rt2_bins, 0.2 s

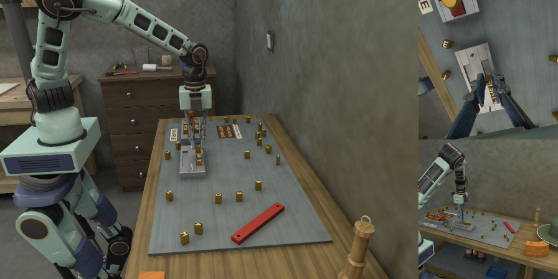R 468 -43 76, 0 0 -100, 100 0 0, 15. Base. Camera 460 -929 517, 5 90 -44, 100 -7 -3

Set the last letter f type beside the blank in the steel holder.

0 128 127 121 128 128 128 238 128 128 128
